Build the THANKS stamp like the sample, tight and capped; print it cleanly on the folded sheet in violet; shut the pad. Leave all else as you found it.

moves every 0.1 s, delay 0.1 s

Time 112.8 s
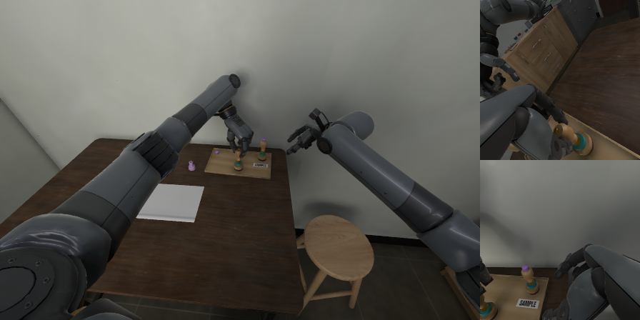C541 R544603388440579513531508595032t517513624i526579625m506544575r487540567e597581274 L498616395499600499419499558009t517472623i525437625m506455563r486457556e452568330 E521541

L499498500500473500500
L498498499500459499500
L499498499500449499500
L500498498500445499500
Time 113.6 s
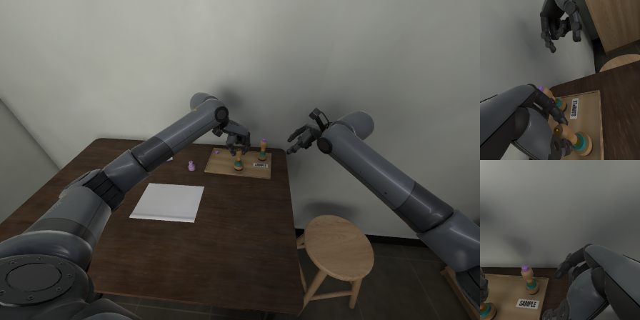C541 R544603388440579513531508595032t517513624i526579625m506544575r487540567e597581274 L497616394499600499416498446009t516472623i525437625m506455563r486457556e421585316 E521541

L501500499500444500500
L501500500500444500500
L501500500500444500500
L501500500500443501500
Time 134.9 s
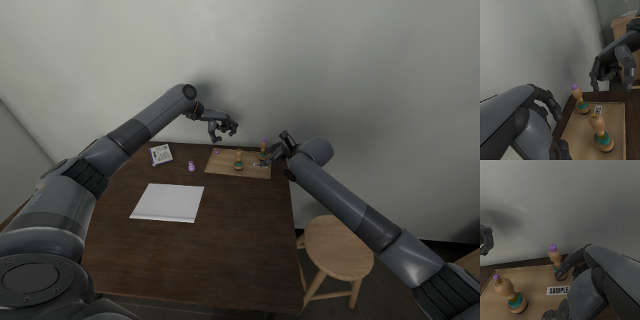C541 R524617386433571519538512592033t517512624i527580625m506544575r487540566e586593273 L485608405529595489422517440016t517477608i526433609m506456575r487460566e415575316 E521541

R509488490499505497500 L491502506494473496500t500497499i500504499m500500499
R510488489499505498500 L491503505494473496500t500499500i500501500m500501500
R510488489499506498500 L492504505494473496500t500498499i500502499m500500499e486497490
R510488490500506497500 L493504505494473496500t500499500i500498500m500500501
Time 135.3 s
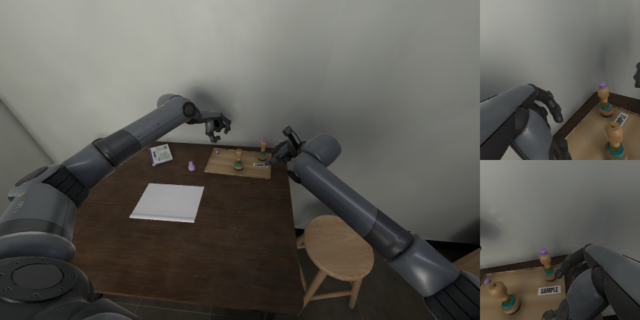C541 R529612382437574524546511588033t517512624i527580625m506544575r487540566e590594270 L481609408539592495452515414012t517474607i526436608m506456575r487460566e408576311 E521541

R510488490500505497500 L493504505494473495500
R509489491499505498500 L493506505494473495500
R508490492499505498500 L491510506494473496500
R507492492499504498500 L489515508494473496500
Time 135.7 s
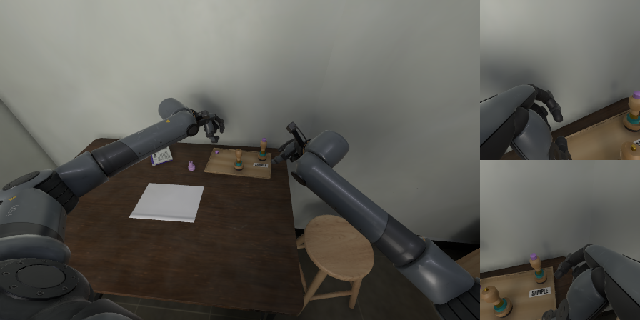C541 R533607378442576529554510584033t517512624i527580625m506544575r487540566e593594268 L478611411545589504490509401012t518473607i526434608m506456575r487460566e405577308 E521541

R506493493499503499500 L488523509494473496500
R505493494500503499500 L487531510494473496500
R505494495500503499500 L489535509495474496500
R505495496499503499500 L491534507495477496500
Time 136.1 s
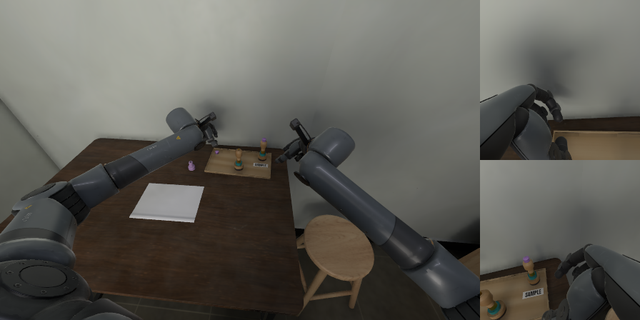C541 R536603375445578531559509580033t517512624i527580625m506544575r487540566e594594267 L473620414546587514530499405012t518473607i526434608m506456575r487460566e408585307 E521541

R504496497 L494527504496482497500
R502496497500501499500 L496519503497487499500
R501498498 L498509502499493500500
hold
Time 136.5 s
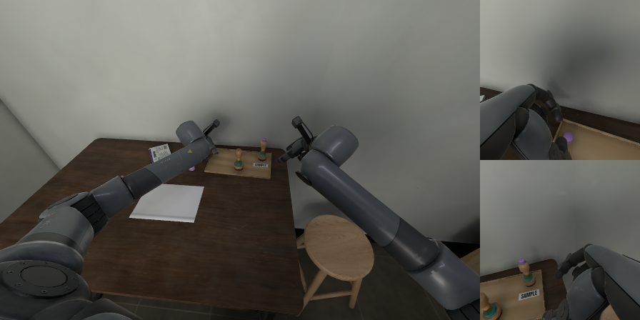C541 R538602374447579532561509579033t517512624i527580625m506544575r487540566e595593266 L470632417545587521555492417012t518473607i526434608m506456575r487460566e414592307 E521541

L500500500500500500500
hold
L500501500
L502506500
L504511500
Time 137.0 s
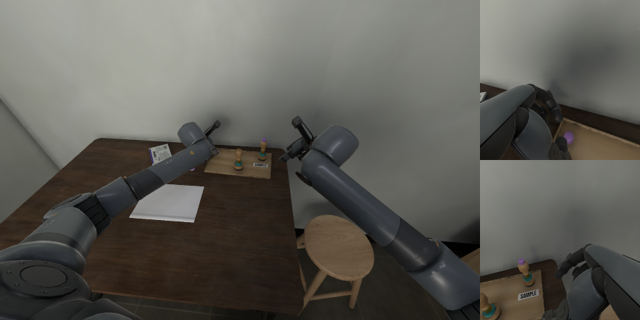C541 R538602374448579533561508578033t517512624i527580625m506544575r487540566e595593267 L470633417545587522556492418012t518473607i526434608m506456575r487460566e415592307 E521541

L505512501
L505510502
L504507502
L503505501
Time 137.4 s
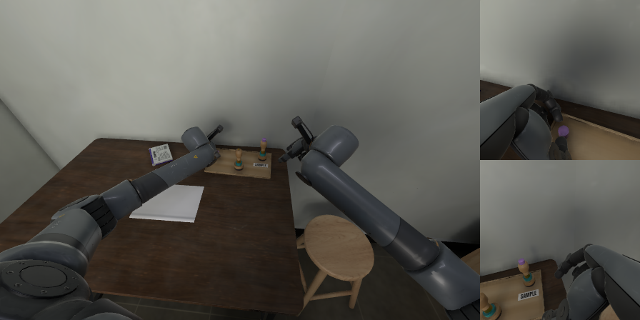C541 R538602374448579533561508578033t517512624i527580625m506544575r487540566e595593266 L472638418545587522556492418012t518473607i526434608m506456575r487460566e418594308 E521541

L502503501
L501502500i500500501
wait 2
Lt500498501i500502501
Lt500496501i500504501
Lt500496500i500505500
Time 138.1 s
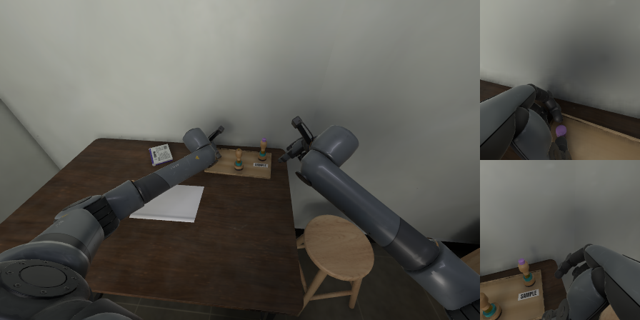C541 R538601374448579533561508578033t517512624i527580625m506544575r487540566e595593267 L472638418545586523556492418011t518473607i526435609m506456575r487460566e419595308 E521541

Li499505500
Lt499498500i499505500
Li499505500
Lt500502500i500501499m500500499
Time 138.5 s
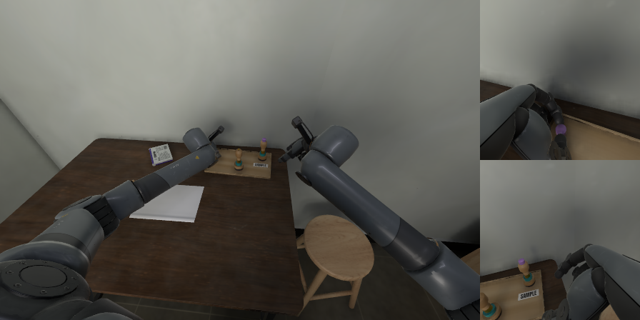C541 R538601374448579533561508578033t517512624i527580625m506544575r487540566e595593267 L472638418545586523556492418005t518469607i525440610m506456575r487460566e419595308 E521541

Lt500500499i500502498m500500498r500500499
Lt500498499i500503498m500500497r500500497
Lt500496499i500504499m500500497
Lm500500497r500500497
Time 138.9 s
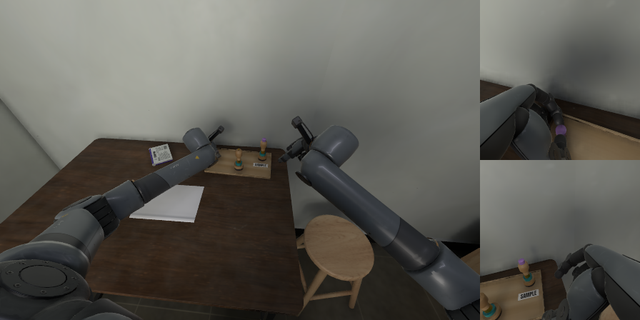C541 R538601374448579533561508578033t517512624i527580625m506544575r487540566e595593267 L472638418545587523556492418005t518470607i525441609m506456574r487460565e419595308 E521541

Li500504499m500500497r500500497
Lm500500497r500500497
Lm500500497r500500497
L500497499t501496499i500504498m500500497r500499498
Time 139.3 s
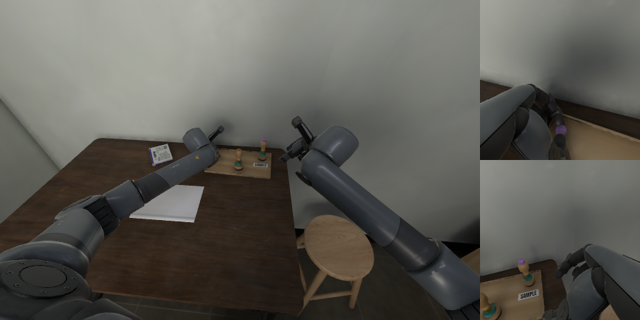C541 R538601374448579533561508578033t517512624i527580625m506544575r487540566e595593267 L472638418545586523556492418004t517469607i525442609m506456570r487460561e419595308 E521541

L500491499e496494502
L501483500t501497499m500499498r500499499e495491503
L501477499t501498499i500503499m500500499
L502470497m500500501r500500501
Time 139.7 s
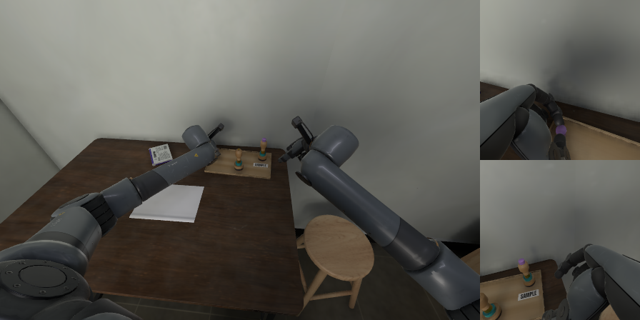C541 R538602374448579532561508578033t517512624i527580625m506544575r487540566e595593266 L473635418545587522556492418004t517469607i525442609m506456567r487459559e417593308 E521541

L503465496
L507464490m500500502r500500502
L513467482
L519474475500499500500
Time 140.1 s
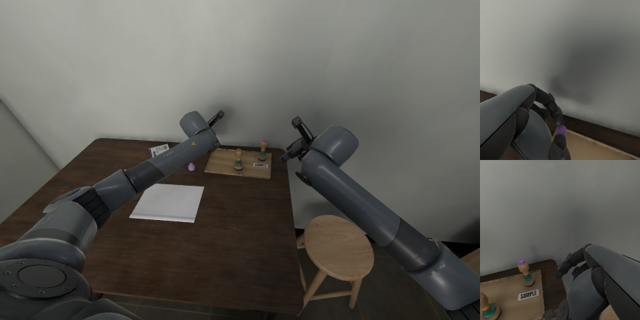C541 R538602374448579532561509578033t517512624i527580625m506544575r487540566e595593266 L474621416545586522556492418004t517469607i525442609m506456568r487459560e415589309 E521541

L523482470500498500500e498500498
L526488468500498500500e500502498
L526492467500498500500t501497499e502504499
L524495470t501496499i500504498m500500499r500500499
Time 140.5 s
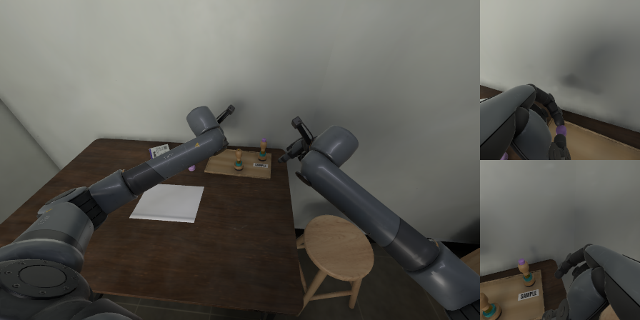C541 R538602374448579532561508578033t517512624i527580625m506544575r487540566e595594266 L484612404544586524558493419004t517469607i525442609m506456568r487459561e414589309 E521541

L520498474499499500500
L515501480m500500498r500500498
L511504486t501497499i500503499m500500499r500500499
L506504493m500500501r500500501
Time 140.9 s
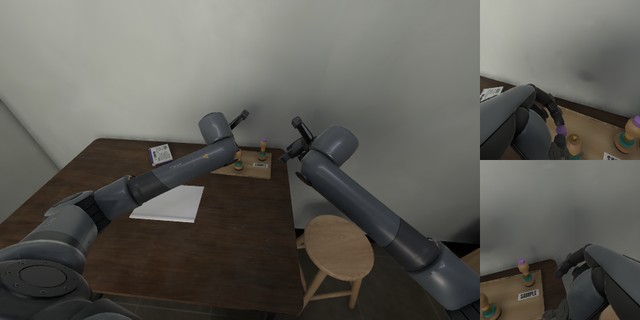C541 R538602374448579532561509578033t517512624i527580625m506544575r487540566e595593267 L492611393544586525560492420004t517469607i525442609m506456567r487459560e416592308 E521541

hold
hold
hold
L500499501
L501499503
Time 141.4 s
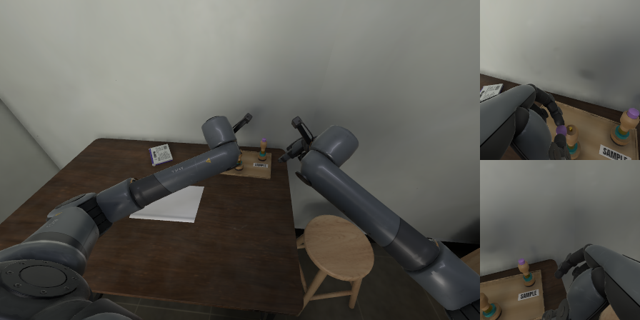C541 R538602374448579533561508578033t517512624i527580625m506544575r487540566e595593266 L494612391544586524560492420004t518469607i525442610m506456568r487459561e416593308 E521541

L503500504
L504500504
L503500504
L503500504
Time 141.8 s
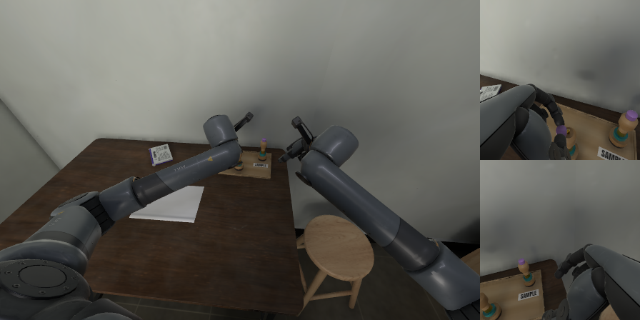C541 R538602374448579533561508578033t517512624i527580625m506544575r487540566e595593266 L495612393544586524560492420004t518469607i525442610m506456568r487459561e418593309 E521541

L503500504501500500500
L503500505
hold
L501500501
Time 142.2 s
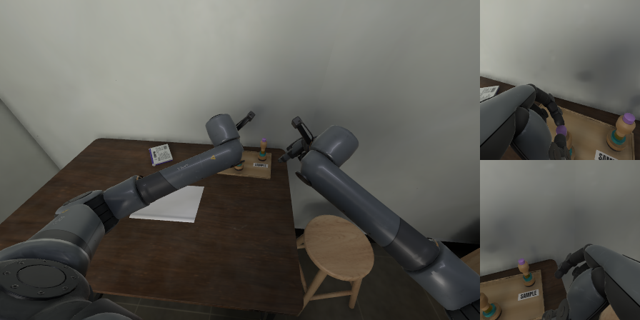C541 R538602374448579533561508578033t517512624i527580625m506544575r487540566e595593267 L496612395544586525560493420004t518469607i525442610m506456568r487459561e419593310 E521541

L500501500
L500502500
L500504500
L500505500
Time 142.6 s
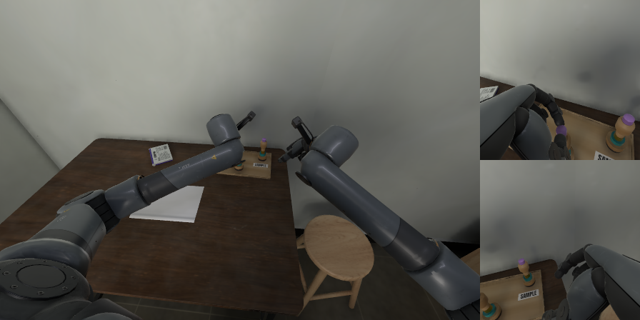C541 R538602374448579533561508578033t517512624i527580625m506544575r487540566e595593267 L497612395544586525560493420004t518469607i525442610m506456568r487459561e420593310 E521541

L500505500
L500505500
L500500500
L500499500
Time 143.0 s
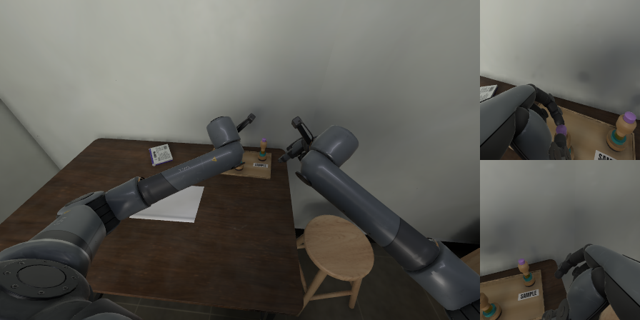C541 R538602374448579533561508578033t517512624i527580625m506544575r487540566e595593267 L497614395544586525560493420004t518469607i525442609m506456568r487459561e420594310 E521541

hold
hold
hold
hold
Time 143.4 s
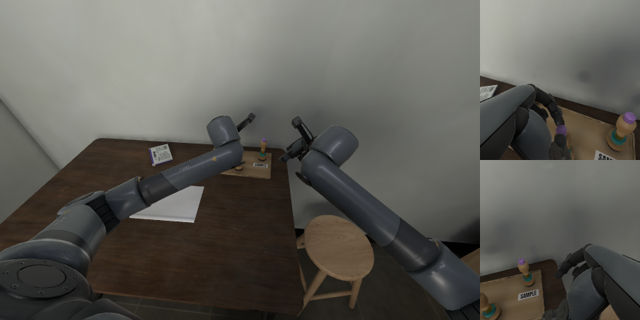C541 R538602374448579533561508578033t517512624i527580625m506544575r487540566e595593267 L496613395544586525560493420004t518469607i525442610m506456568r487459561e420593310 E521541

Lt500498500
Lt500499500i500501500
Lt500501500i500499500
hold
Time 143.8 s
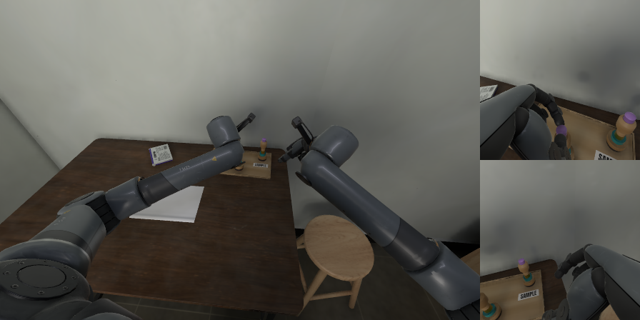C541 R538602374448579533561508578033t517512624i527580625m506544575r487540566e595593267 L497613395544586525560493420004t518469607i525442610m506456568r487459561e420593310 E521541

Lt500502500i500498500
Lt500503500i500498500
Lt500505500i500495499
Lt500503500i501494499m500500503r500501503
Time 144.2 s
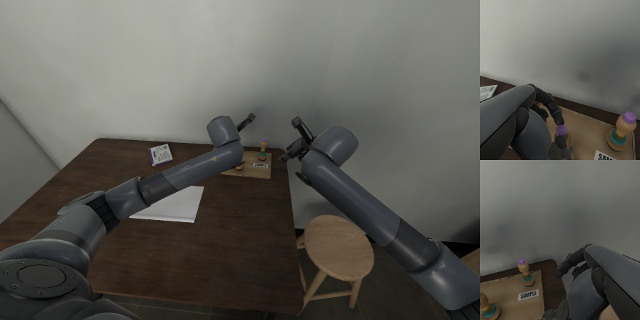C541 R538602374448579533561508578033t517512624i527580625m506544575r487540566e595593266 L497613395544586525560493420007t518471607i525439610m506456568r487459561e420593310 E521541

Lt500501500m500500505r500501504
Lt500499500i500498500m500500505r500501504
Lm500500504r500500503
Lr500500502
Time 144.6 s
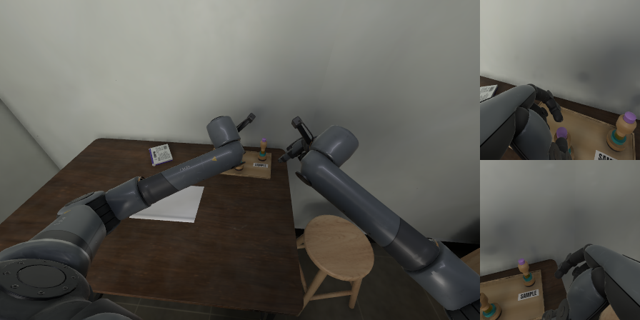C541 R538602374448579533561508578033t517512624i527580625m506544575r487540566e595593266 L497614395544586525560493420013t518474607i526434609m506456573r487460564e420593310 E521541

hold
L500495499499500502500
L500490499498499503500
L501490500496497507500
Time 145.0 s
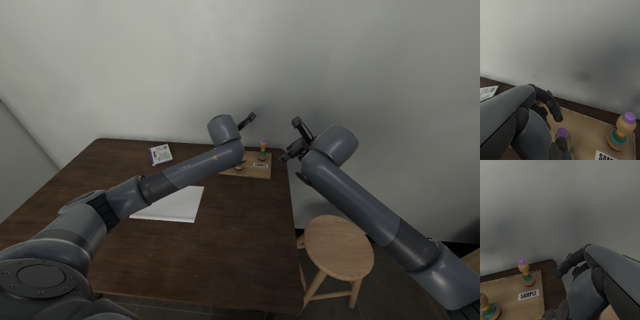C541 R538602374448579533561508578033t517512624i527580625m506544575r487540566e595593266 L497612395543587524560493420012t518473607i526434609m506456575r487460566e420593310 E521541

L501493500494495513500
L502495500493495516500
L502496500493495516500
L502497500492494515500
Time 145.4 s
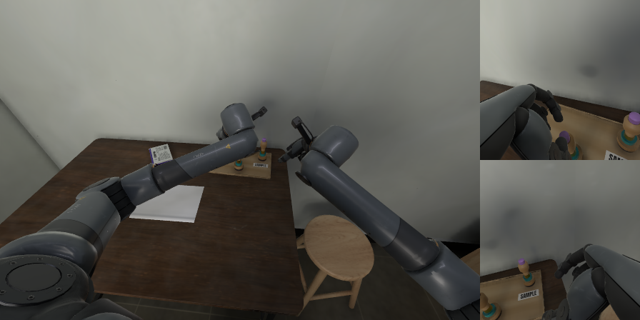C541 R538602374448579533561508578033t517512624i527580625m506544575r487540566e595593266 L496610395524595518566498425012t518473607i526434609m506456575r487460566e427589316 E521541

L502497499492494515500
L501497499495497511500
hold
hold
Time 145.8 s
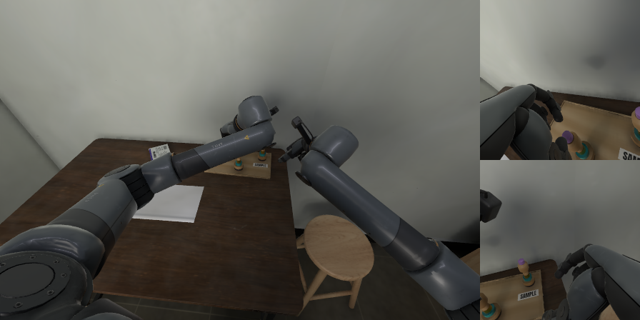C541 R537602374448579533561509578033t517512624i527580625m506544575r487540566e595593266 L496609394506599510571503429012t518473607i526434609m506456575r487460566e437584322 E521541

hold
hold
Lt500496500i500504500
Li500505500
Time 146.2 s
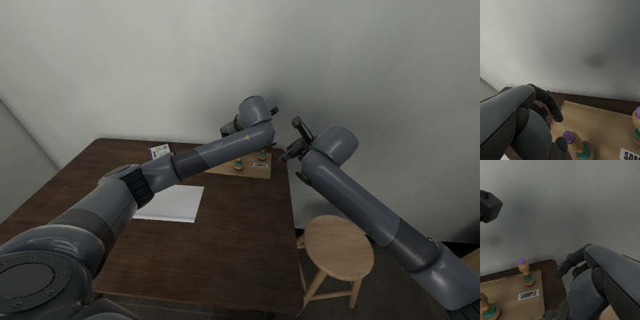C541 R538602374448579533561508578033t517512624i527580625m506544575r487540566e595593266 L496608394506599511570503429012t518473607i526434609m506456575r487460566e437584322 E521541

Lt500496500i500505500
Li500505500
Li500505500
Lt500498500i500505500
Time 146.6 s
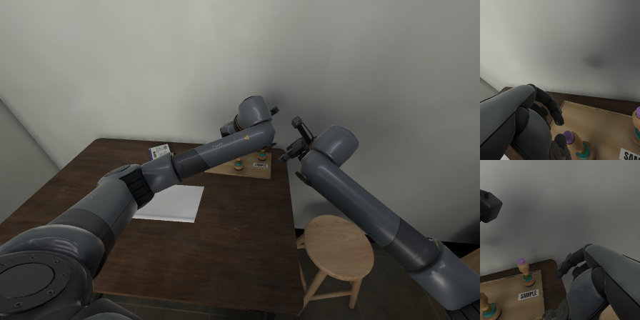C541 R538602374448579533561508578033t517512624i527580625m506544575r487540566e595593266 L496608394506599511570503429004t518469607i525441609m506456575r487460566e437584322 E521541

Lt500497500i500505500
Lt500497500i500505500
Lt500496500i500505500
Lt500496500
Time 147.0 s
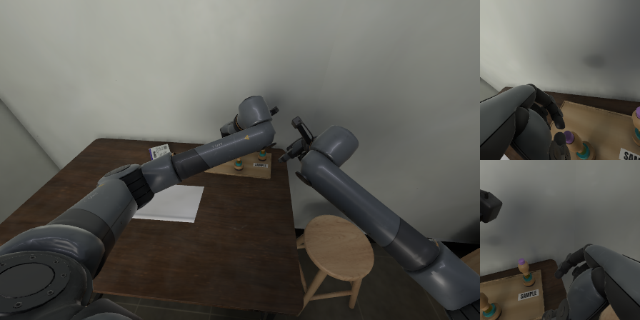C541 R538602374448579533561508578033t517512624i527580625m506544575r487540566e595593266 L496608394506599511570503429000t518466607i524447609m506456575r487460566e437584322 E521541

Lt500496500
Lt500496500
Lt500496500
Lt500495500
Lt500499499i500503499
Lt500499498i500504498m500500497r500500498
